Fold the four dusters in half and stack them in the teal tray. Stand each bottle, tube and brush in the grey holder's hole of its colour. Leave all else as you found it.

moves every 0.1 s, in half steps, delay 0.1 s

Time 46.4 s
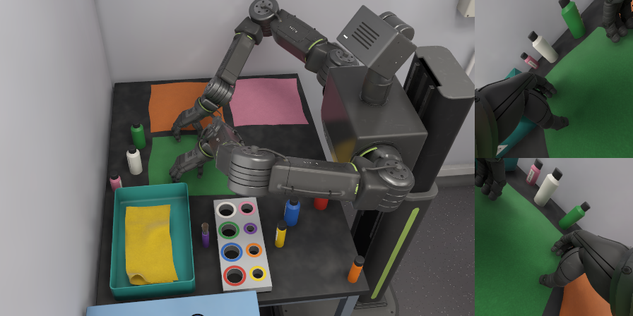C547 R468767523501600500400501494050t513508605i518571605m503571605r489571602l477573592e528694585 L471767483500600500600500506050t513492604i518430605m503429605r490429603l477427592e513688419

hold
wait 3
R502498496 L502498496
hold
R502498496 L502498496
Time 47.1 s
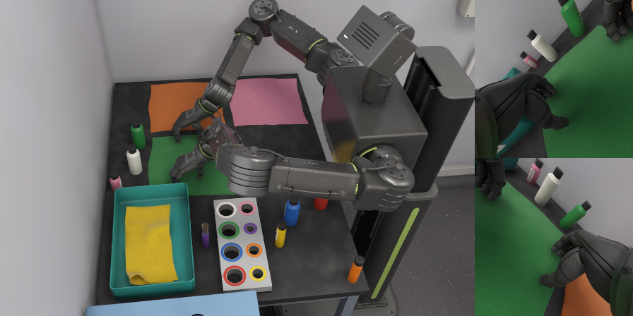C547 R469768523500600500400500493050t513508605i518571605m503571605r489571602l477573592e528694585 L471768483500600500600500506050t513492604i518430605m503429605r490429603l477427592e513689419

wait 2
R502500498 L502500498
R502502498 L502502498
R502504498 L502504498
R502504498 L502504498
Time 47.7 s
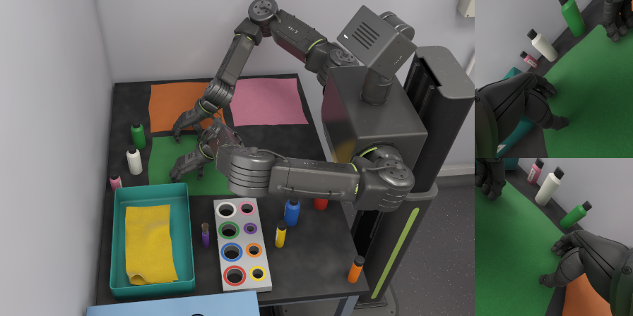C547 R469768522500600500400500493050t513508605i518571605m503571605r489571602l477573592e527694584 L471768483500600500600500506050t513492604i518430605m503429605r490429603l477427592e513689419

R502506498 L502504498
R502506498 L502504498
R502506498 L502504498
R502506498
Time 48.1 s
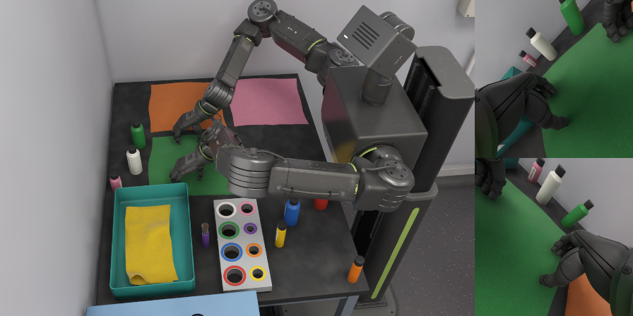C547 R469769522500600500400500493050t513508605i518571605m503571605r489571602l477573592e527695584 L471769482500600500600500506050t513492604i518430605m503429605r490429603l477427592e513689419

R502506498
R502508500 L502502500
R502506500
hold
Rm501500501 L500504498
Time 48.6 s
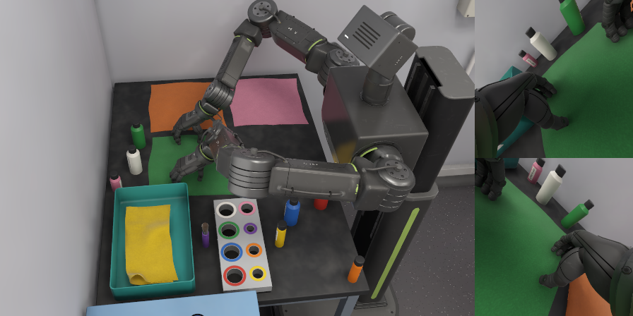C547 R468769522500600500400500494050t512508605i518571605m503571605r489571602l477573592e527695584 L471769483500600500600500506050t513492604i518430605m503429605r490429603l477427592e513690419

hold
Lt500499500
Rt500501500
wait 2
R502504498t500505500i500495500m500495500r500495500l500495500 Lt500494500i500505500m500505500r500505500l500504500
hold
Ri500495500r500495500l500496500 Li500505500r500505500
R504506500t500505500i500495500m500495500r500495500l500496500 Li500505500m500505500r500505500l500503500
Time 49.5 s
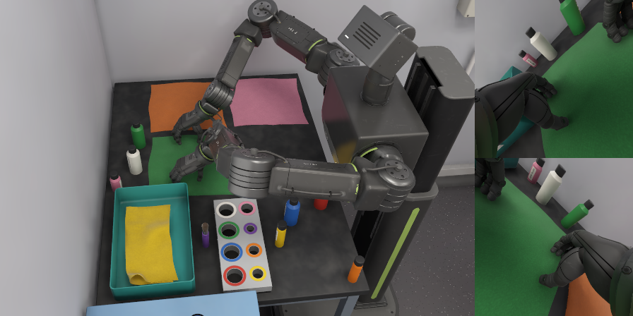C547 R468769522500600500400500494047t513508605i518567605m503570605r489567602l477569592e527695584 L470769482500600500600500506048t512492604i518432605m503430605r490432603l477431592e513690419

Ri500495500r500495500l500496500 Lt500495500i500505500r500506500
Ri500495500m501500500r500495500l500496500 Lt500495500i500505500m500505500r500506500l500503500
Rt500505500i500495500r500494500l500496500 Lt500495500i500505500m500505500r500506499l500503500
R502504500i500495500r500494500l500496500 Lt500495500i500506500m500505500r500506500
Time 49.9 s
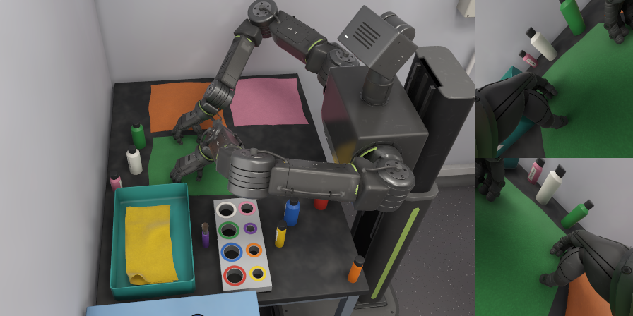C547 R468769522500600500400500493045t513509605i518564605m503570605r489561602l477564592e527695584 L470769482500600500600500506043t512490605i518434606m503434605r490439603l477434592e513690419

Rt500505500i500497500r500494500l500496500 Lt500495500m500505500r500506500l500503500
R502506498t500506500i500499500r500494500l500495500 Lt500494500i500501500m500505500r500505500
Rt500506500r500494500l500495500 Lm500505500r500506500l500503500
Rr500494500l500495500 L504504498t500494500m500505500r500505500l500503500
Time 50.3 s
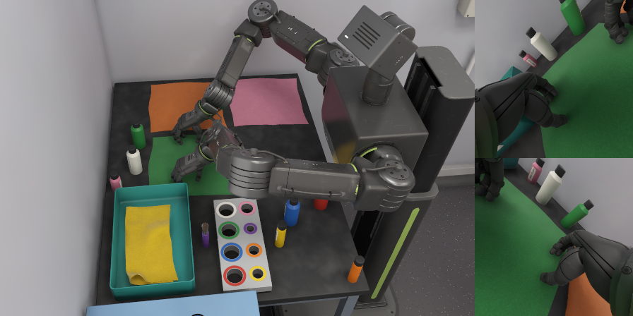C547 R468769522500600500400500494042t513512605i518564606m504570605r489554603l477559592e527695584 L470769482499600500600501507038t512488605i518435606m503440605r490446602l477438592e513690419

R502504500t500506499r500494500l500494500 Lt500494500m500505500r500505500l500504500
Rt500507499r500494500l500494500 Lt500493500m500505500r500506500l500504500
R502506500t500507500r500494500l500494500 Lt500492500i500501500m500505500r500506500l500505500
Rt500505500r500494499l500494500 Lt500497500m500505500r500506500l500506500
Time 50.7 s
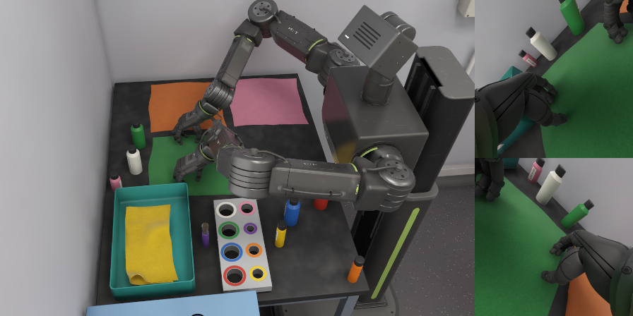C547 R468769522500600500400500494037t512517604i518564606m504570605r489546603l477551592e527695584 L471769482500600500600500507034t512486605i518433606m503446605r490453603l477442592e513690419

Rt500504500r500494499l500494500 L500504498t500497499m500506500r500506500l500506500
Rt500506500l501494500 Lm500506500r500505499l500506499
Rl501494500 Lm500506499l500506499
R502504500t500505500 Lt501490498i500505499m500503498r500489500l500498500
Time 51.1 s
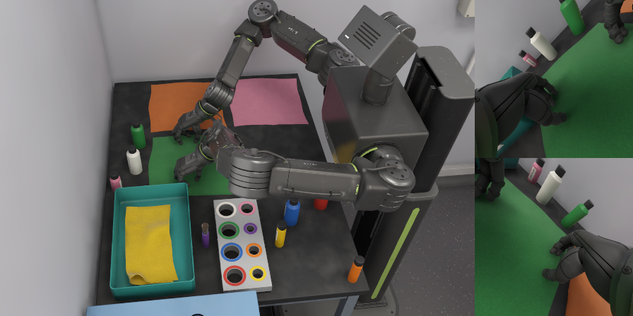C547 R469769522500600500400500494035t512520605i518565606m504570605r489539602l476544592e527695584 L471769482500600500600500507029t512484605i518434606m503451606r490460603l477449592e513690419

Rt502516496i500491499m500496500r500520501l498511501 Lt502476494i499513498m501506497r500488500
Rt503530489i499483496m500491499r500521500l500521499 Lt504465486i499520495m501509495
Rt505539480i499477493m500488497l501518499 Lt504470485i499522494m500509496r500498500l501500500
Rt503525485i499480493m500489497r501504500l502508499 Lt502482490i500517494m500508497r500503500l500504500
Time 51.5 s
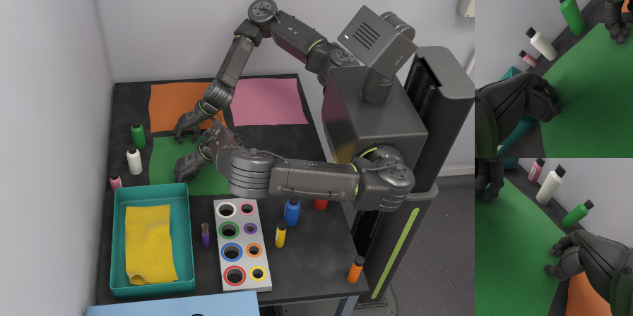C547 R468769522500600500400500493015t514535602i518560605m504566605r489553603l475551593e527695584 L470769482500600500600500506000t514461599i517443604m504457603r490450602l477448592e513690419

Rt502513493i500488496m500490498r500498500l501500500 Lt497516509i501497502m500497504r500505500l500506500
R502496498t498485509i501502503m499501503r500495500l500495500 L502498498t497515510i500498503m500497505r500505500l500505500
Rt499486508i501501502m499500503r500495500 Lt498512508i500499502m500499504r500505500l500506500
Rt499489506i500499501m500499502r500495500l500495500 Lt499502503i500502501m500502501r500505500l500506500
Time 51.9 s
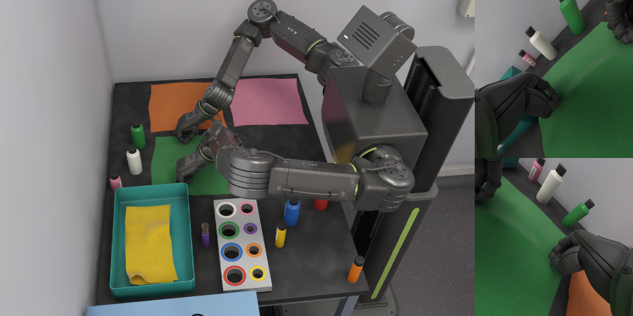C547 R469770522500600500400500494000t514546598i517552604m504556603r489556602l477558592e527695584 L471769482500600500600500506000t514462602i518448604m504460604r490455602l477453592e513690419

Rt500498502i500496500m500496500r500495500l500495500 Lt499497500i500504500r500505500l500506500
Rm500495500r500495500l500495500 Lt499495500i500505500r500504500
Rt500503501i500496500m500495500r500495500l500494500 Lt499494500i500505500
Rt500503500i500496500m500495500r500495500l500494500 Li500505500
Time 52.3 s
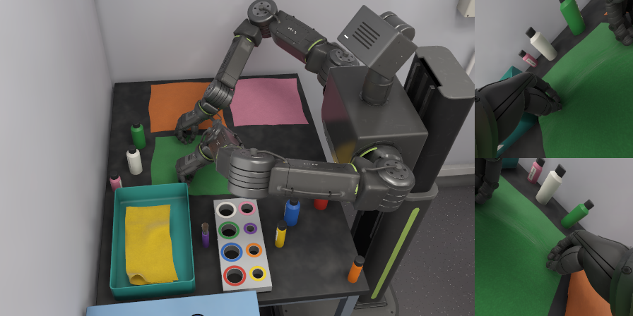C547 R468769522500600500400500493004t513536604i517549605m503555605r489549602l477551592e527695584 L471769482500600500600500506000t513465605i518452605m504461605r489460602l476460592e513690419

Rt500505499i500496500m500494499r500495500l500494500 Li500505500
R504500500t500504499i500495500m500499499r500494500l500494500 L502500498i500506499
R506496500i500494500r500494500l500494500 L506498498i500507498
R508492500i500493499r500495500 L508494500t501486495i499507497m500503498
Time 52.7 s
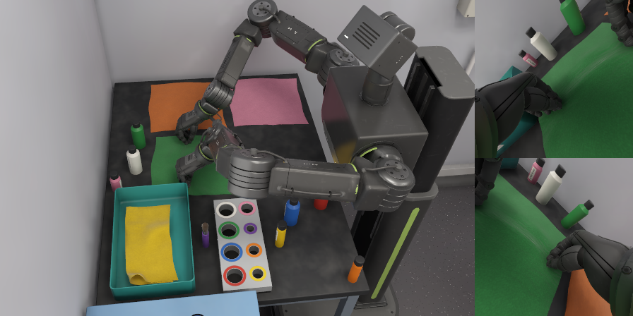C547 R468769522500600500400500493000t512538605i518546606m503552605r489543602l476544592e527695584 L471769482500600500600500506000t513463605i518456606m504461606r489462602l476460592e513690419

R508488500t500504499i500493498r500499500l501499499 L510490501t503472487i498514494m501507496
Rt502517493i499489496m500496499r500502500l501503499 Lt506461476i497521489m501510493
Rt505530484i498483492m501492497 L506494498t506462476m500511494
Rt507538477i497477488m501489496r500500499l500501500 Li497523488
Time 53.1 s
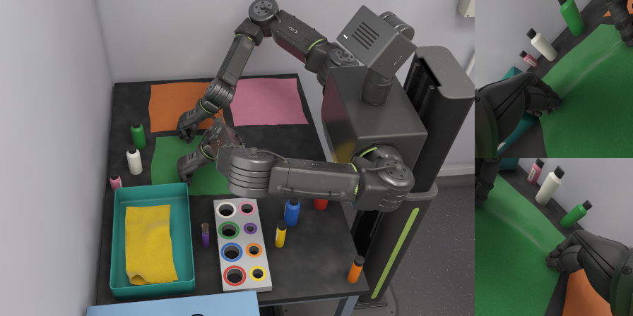C547 R469768523500600500400500493000t511539605i518543606m503552605r489540602l477541591e528694585 L472768483500600500600500506000t514459604i519455606m505461605r489462602l476460592e513689419

R502498498t508532480r500499500
Rt507525481i498483490r500501500l500501500
Rt505515490i499488493m500493497 Li497521489
Rt504510494i500493495m500496498r500503500l499503501 Lt506471482i497519491m500508495r500498500l500498500
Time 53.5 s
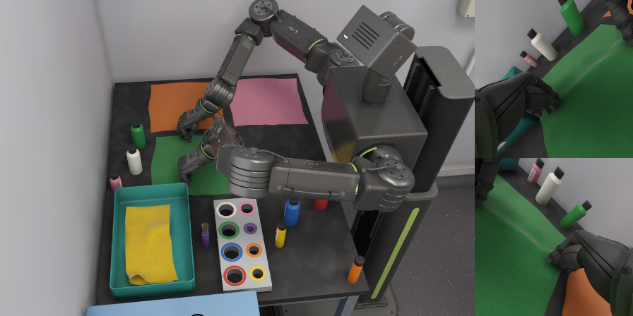C547 R469768522501600500400500493000t510548601i518538604m503551605r489540602l477542591e528694585 L472768483500600500600500506000t512455603i519456606m504462605r489462602l476460592e513689418

R502498498500502502500t502492503i502509501m500506501r500512502l496512503 Lt502492495i499502498m499491501r498486503l497489502
Rt501470507i503529503m500517502r499527502l498525502 L502500498500502500500t500521503i500480501m499470503r498472502l498473502
R504500498t499457506i500540502m500526501r500528500l501527499 Lt500543502i500472500m500461501r499465500l500466498
Rt501465503i499530500r501519499l502518497 Lt500540503m500470500r501476498l503475496
